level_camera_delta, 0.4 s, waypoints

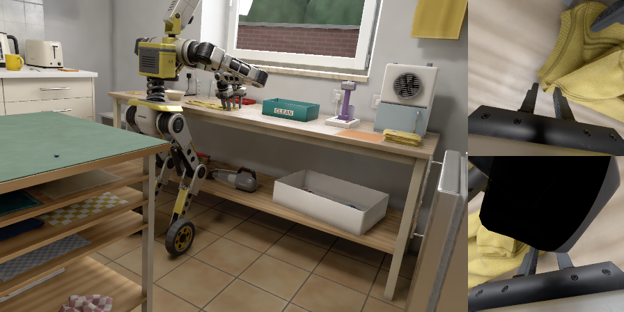R -18 319 2139, 23 93 28, 70 4 -71, 32. L 46 319 2249, 9 99 15, -93 3 38, 30. Base. Camera 1121, 2 28 96, 100 -8 0

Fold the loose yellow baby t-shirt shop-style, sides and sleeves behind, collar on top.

R500507500500500500500 L500508500 B500500500
